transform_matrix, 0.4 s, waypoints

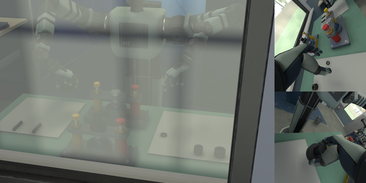R 434 -238 124, -11 -6 -99, -52 85 1, 53, tips 13 4 105, 19 70 105, 4 70 105, -8 36 47. L 452 246 172, 0 0 -100, -59 81 0, 56, tips 12 -5 105, 20 -73 105, 5 -73 105, -9 -34 55. Base. Camera 1944 450 844, -88 -21 -42, -23 97 -1
right matrix: -0.845 -0.523 -0.105 0.434 -0.521 0.852 -0.055 -0.238 0.119 0.008 -0.993 0.124; gripper: 0.053; thumb: 0.013 0.004 0.105; index: 0.019 0.070 0.105; middle: 0.004 0.070 0.105; ring: -0.008 0.036 0.047
left matrix: -0.810 -0.587 0.004 0.452 -0.587 0.810 0.002 0.246 -0.004 -0.001 -1.000 0.172; gripper: 0.056; thumb: 0.012 -0.005 0.105; index: 0.020 -0.073 0.105; middle: 0.005 -0.073 0.105; ring: -0.009 -0.034 0.055
base: 0.000 0.000 0.000

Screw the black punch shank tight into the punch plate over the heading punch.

right matrix: -0.536 -0.841 -0.071 0.438 -0.835 0.541 -0.098 -0.179 0.121 0.007 -0.993 0.185; gripper: 0.039; thumb: 0.014 0.024 0.103; index: 0.019 0.061 0.105; middle: 0.004 0.060 0.103
left matrix: -0.810 -0.587 0.004 0.451 -0.587 0.810 0.001 0.247 -0.004 -0.001 -1.000 0.172; thumb: 0.012 -0.004 0.105; middle: 0.005 -0.074 0.105; ring: -0.009 -0.033 0.055
